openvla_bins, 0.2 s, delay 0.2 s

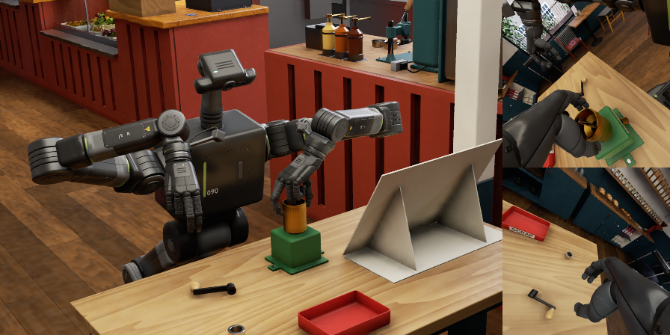R -134 122 1783, 5 94 33, 20 31 -93, 47, tips 15 16 124, 24 78 126, 7 78 126, -10 40 66, -21 39 60. L 106 97 1966, 6 94 33, 87 -21 44, 69, tips 15 -5 124, 23 -89 126, 6 -89 125, -10 -40 66, -21 -39 60. Base. Camera 1736, -6 -94 -33

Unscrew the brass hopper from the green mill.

128 128 128 128 128 128 127 128 128 128 128 128 128 128 128 128 128 128 128 128 128 128 128 128 128 132 208 155 182 128 128 128 128 128 128 128 128 128 128 128 128 128 128 128 128 128 128
